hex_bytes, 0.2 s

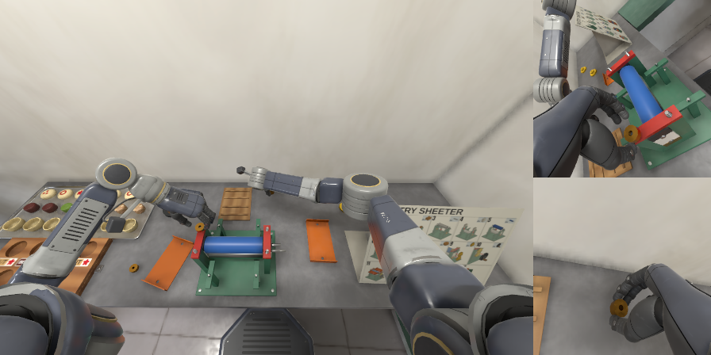R 22 643 491, 0 100 1, 50 -1 86, 19, tips 15 29 124, 24 63 125, 6 63 125, -9 40 58, -21 40 53. L -204 483 248, 1 100 2, -100 1 0, 37, tips 15 -20 124, 23 -73 125, 6 -73 125, -10 -41 66, -21 -39 60. Base. Head 0 48. Camera 1527, 0 75 67, 100 0 0

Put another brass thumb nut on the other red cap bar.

7BA78866E7FB8057E2F598068137FA80080080080080080080180C7F27FC8077F48008008008008008009AC800800800800800800800800800800800800800800800800800800800800
